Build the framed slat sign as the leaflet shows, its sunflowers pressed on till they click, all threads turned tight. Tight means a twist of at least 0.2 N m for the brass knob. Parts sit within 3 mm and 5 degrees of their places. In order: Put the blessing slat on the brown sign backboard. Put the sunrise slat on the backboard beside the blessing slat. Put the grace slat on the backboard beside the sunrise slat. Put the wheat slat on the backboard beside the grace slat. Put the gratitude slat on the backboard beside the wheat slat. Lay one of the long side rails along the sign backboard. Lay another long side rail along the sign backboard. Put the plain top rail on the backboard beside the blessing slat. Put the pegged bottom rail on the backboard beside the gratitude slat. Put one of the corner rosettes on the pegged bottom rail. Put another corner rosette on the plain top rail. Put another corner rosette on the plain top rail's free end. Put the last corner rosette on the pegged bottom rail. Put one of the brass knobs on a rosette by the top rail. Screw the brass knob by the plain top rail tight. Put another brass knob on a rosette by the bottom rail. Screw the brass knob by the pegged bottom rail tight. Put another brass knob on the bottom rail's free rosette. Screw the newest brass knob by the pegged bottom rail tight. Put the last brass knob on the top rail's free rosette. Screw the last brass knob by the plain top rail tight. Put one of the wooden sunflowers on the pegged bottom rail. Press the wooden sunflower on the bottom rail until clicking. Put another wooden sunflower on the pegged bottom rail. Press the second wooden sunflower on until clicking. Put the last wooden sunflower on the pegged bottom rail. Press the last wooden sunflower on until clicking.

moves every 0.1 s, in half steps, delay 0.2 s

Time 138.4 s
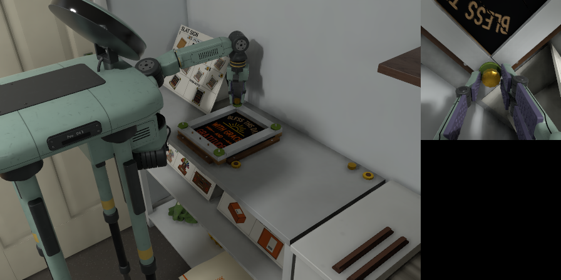C533 R519693625497600503400497496031e436647594

R500500500502384496500
R500498500502386496500
R501500499503382497500
R499500501504386496500
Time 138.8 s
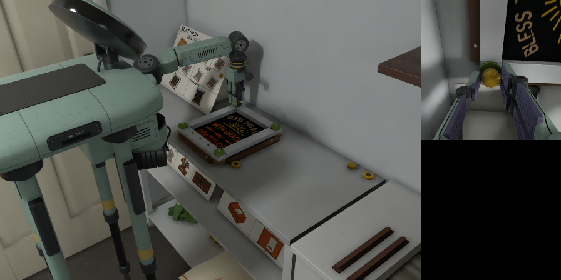C533 R519693625497600503435501424031e436644593

R500500500504382496500e500494497
R500500500503384494500
R500500500503384494500e500494497
R500498500503384497500e501504501
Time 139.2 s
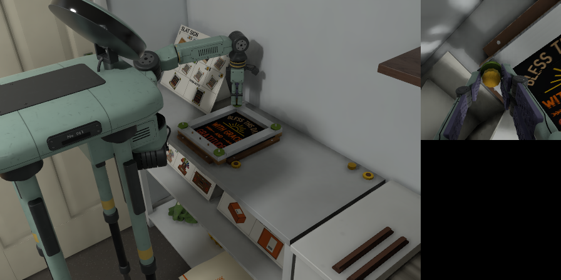C533 R519693625497600504512504401031e436641592

R500500500503384497500
R500502500503384497500e501496499
R500500500504384496500e496506501
R500500500503392494500
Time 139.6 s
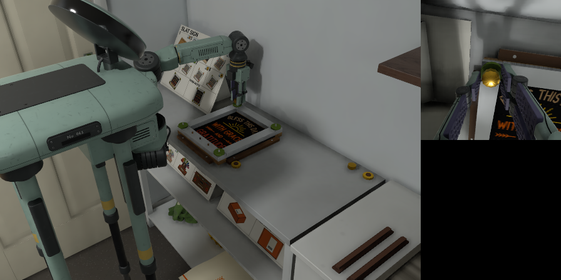C533 R519693625497600503581504441031e437640592

R500500500503430497500
R500498500500480500489
R501500499499540501500
R500502500497588503500
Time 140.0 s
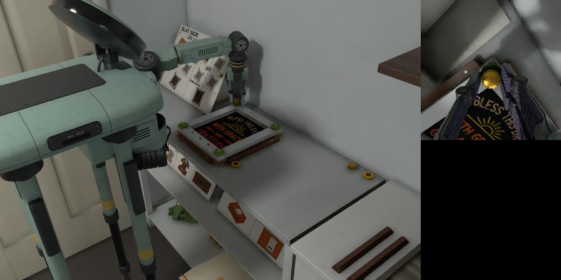C533 R519693625497600504600503499031e436641592

R500502500497612503500
R500502500496616504500
R500502500497618506491
R500502500497616506500
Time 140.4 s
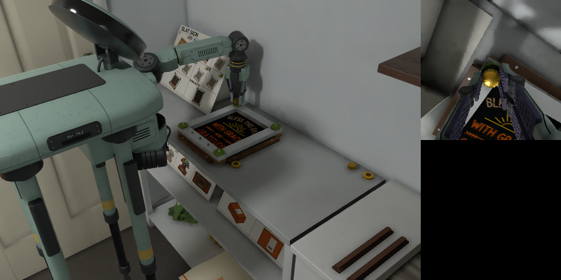C533 R519693625498600503582504442025e436645593

R499502501498614504500
R499502501496614504500
R499502501496618504500
R499502501497614506500
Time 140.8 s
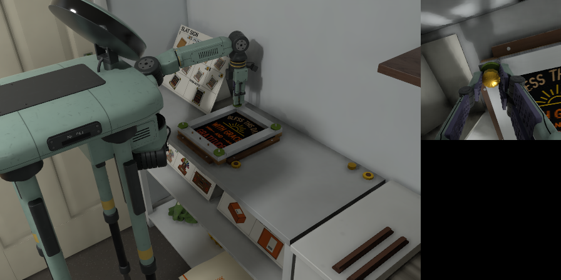C533 R519693625498600504512504401025e436649595

R499500501497616506500
R499500501497614506500e501506501
R499500501496614504500e499494499
R499500501497614506500
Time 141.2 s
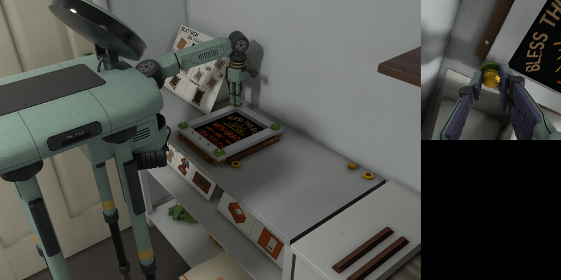C533 R519693625497600504435501424025e437651595

R499500501497616506500
R499500501497616506500
R499500501497618506500e503490497
R499500501497614506500
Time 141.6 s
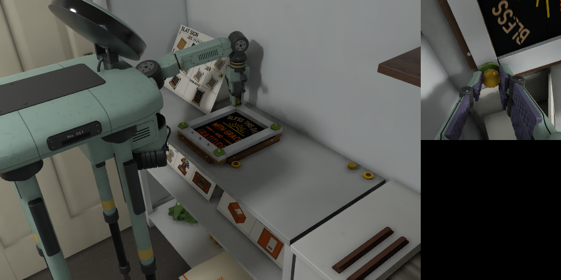C533 R519693625498600503400498495025e436652596

R499500501498614507500
R499500501500610506510
R499500501500572503506
R499500501500530503500
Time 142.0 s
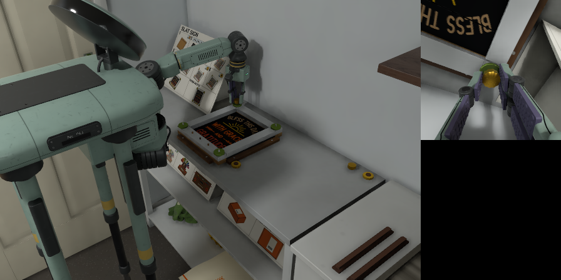C533 R519693625498600503428496569025e437652596

hold
hold
hold
R501500499501454499500
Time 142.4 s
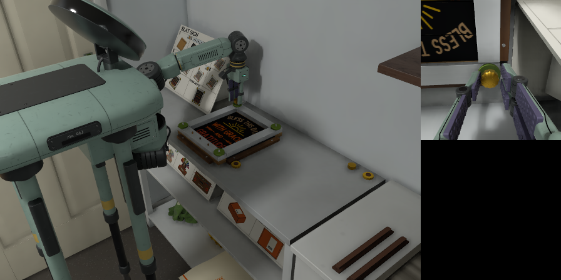C533 R519693625497600503445496584031e437653596

R501500499503408497500
R500500500503386494500e497478494
R499500501503382494500
R499500501503384494500
